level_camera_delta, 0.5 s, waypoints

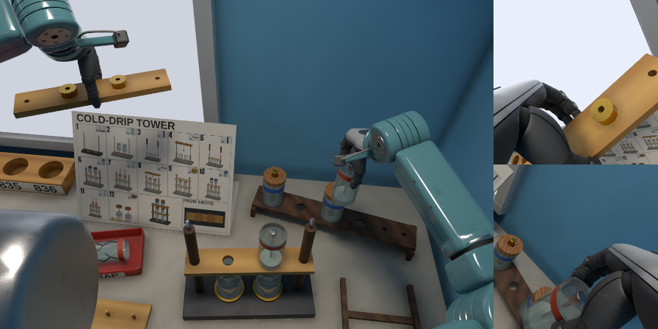R 222 601 543, 0 100 1, -1 -1 100, 46, tips 15 14 124, 24 75 125, 6 75 125. L -275 428 584, 0 100 0, 31 0 -95, 53, tips 15 -13 124, 24 -81 125, 6 -81 125. Base. Camera 894, 1 73 68, 100 -1 0

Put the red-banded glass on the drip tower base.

R338419419500455501486t502518497i499489498m500491498 L500499500500500500485t500482497i499508499m499510498
